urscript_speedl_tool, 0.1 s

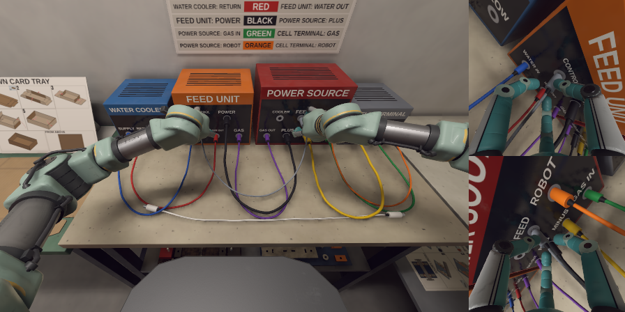R 241 399 545, 0 60 80, 1 80 -60, 27, tips 0 -20 146, 19 10 147, -19 10 147. L -117 399 544, -1 59 81, -1 -81 59, 29, tips 0 21 146, 19 -11 147, -21 -12 146. Base. Head 0 45. Camera 529, 0 71 71, 100 0 0

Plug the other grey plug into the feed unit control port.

speedl(in_tool([0.000, 0.000, 0.000, 0.00, 0.00, 0.00]), a=5) # right
rq_move(205) # right
set_thumb([0.000, 0.000, 0.000]) # right
set_index([0.000, 0.000, 0.000]) # right
set_middle([0.000, 0.000, 0.000]) # right
speedl(in_tool([-0.003, -0.001, 0.005, 0.00, 0.00, 0.00]), a=5) # left
rq_move(204) # left
set_thumb([0.000, 0.012, 0.002]) # left
set_index([0.000, 0.000, 0.000]) # left
set_middle([0.000, 0.000, 0.000]) # left
set_base([0.000, 0.000, 0.00])
set_head([0.00, 0.00])
